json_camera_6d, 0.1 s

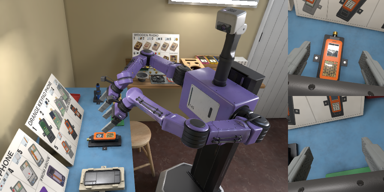R -239 45 1203, -66 65 36, -11 -56 82, 94. L -193 134 1060, -72 62 32, -11 -56 82, 94. Base. Camera 848, 7 -83 -56
{"right": {"position": [-0.239, 0.045, 1.203], "rotation": [-0.741, -0.504, -0.444, -0.107, -0.564, 0.819], "gripper": 0.094}, "left": {"position": [-0.193, 0.134, 1.060], "rotation": [-0.688, -0.555, -0.467, -0.111, -0.556, 0.823], "gripper": 0.094}, "base": [0.000, 0.000, 0.000]}

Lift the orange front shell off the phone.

{"right": {"position": [-0.239, 0.045, 1.203], "rotation": [-0.741, -0.504, -0.444, -0.107, -0.564, 0.819], "gripper": 0.094}, "left": {"position": [-0.192, 0.133, 1.062], "rotation": [-0.683, -0.558, -0.471, -0.109, -0.559, 0.822], "gripper": 0.094}, "base": [0.000, 0.000, 0.000]}
